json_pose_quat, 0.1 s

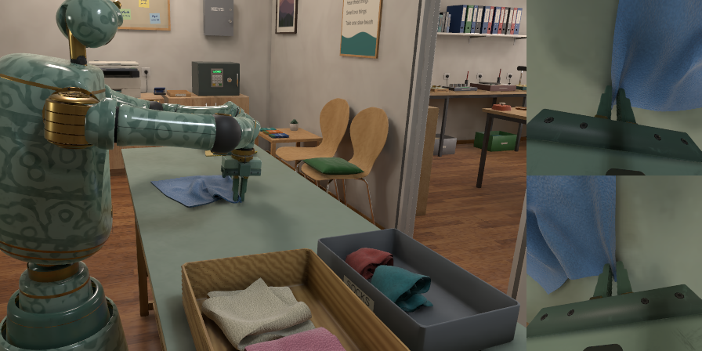R 522 25 15, -7 3 -100, 100 -3 -7, 10. L 552 276 15, -6 1 -100, -99 13 6, 10. Base. Camera 148 -1268 469, 32 91 -28, 95 -32 2
{"right": {"position": [0.522, 0.025, 0.015], "rotation": [0.034, -0.718, -0.695, 0.016], "gripper": 0.010}, "left": {"position": [0.552, 0.276, 0.015], "rotation": [0.018, 0.659, -0.752, -0.024], "gripper": 0.010}, "base": [0.000, 0.000, 0.000]}

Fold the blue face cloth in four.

{"right": {"position": [0.519, 0.024, 0.013], "rotation": [0.034, -0.718, -0.695, 0.017], "gripper": 0.007}, "left": {"position": [0.549, 0.277, 0.011], "rotation": [0.017, 0.659, -0.752, -0.025], "gripper": 0.007}}
